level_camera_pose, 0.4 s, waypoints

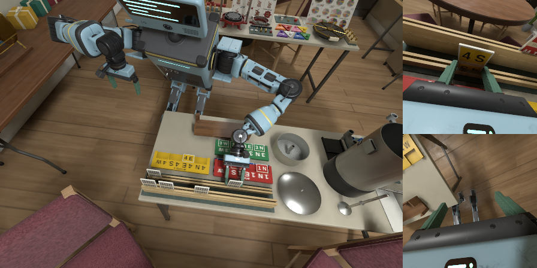R -304 591 637, 0 100 0, -95 0 30, 110. L 196 788 277, -10 50 -86, -99 0 11, 57. Base. Camera 833, 5 83 56, 100 -6 0
R424648409500600500405500530110 L549697319490550414401500511057 B500500500

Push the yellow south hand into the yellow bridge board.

L549695319490550414401500511048
